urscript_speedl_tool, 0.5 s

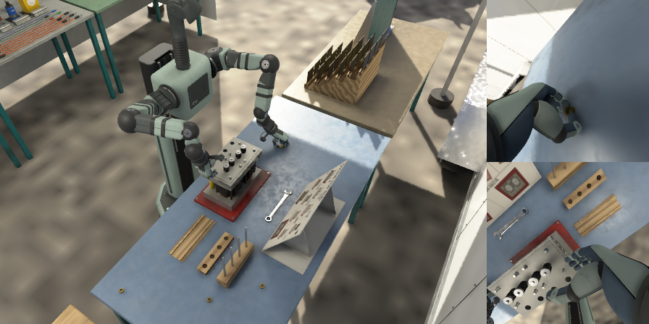R -123 1146 1034, 46 49 74, -29 87 -40, 60, tips 12 3 105, 17 75 106, 3 76 105, -11 76 102. L 175 1431 1412, 0 100 0, -100 0 7, 6, tips 15 -25 90, 15 -51 91, 5 -36 60, -9 -34 53. Base. Camera 1428, -1 74 68, 100 1 0

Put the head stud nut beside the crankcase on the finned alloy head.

speedl(in_tool([0.000, 0.000, 0.000, 0.00, 0.00, 0.00]), a=5) # right
rq_move(63) # right
set_thumb([0.000, 0.000, 0.000]) # right
set_index([0.000, 0.000, 0.000]) # right
set_middle([0.000, 0.000, 0.000]) # right
set_ring([0.000, 0.000, 0.000]) # right
speedl(in_tool([0.001, 0.000, -0.034, 0.00, 0.00, 0.00]), a=5) # left
rq_move(255) # left
set_thumb([0.000, -0.002, 0.000]) # left
set_index([0.000, 0.000, 0.000]) # left
set_middle([0.000, 0.000, -0.007]) # left
set_ring([0.000, 0.000, -0.005]) # left
set_base([0.000, 0.000, 0.000])
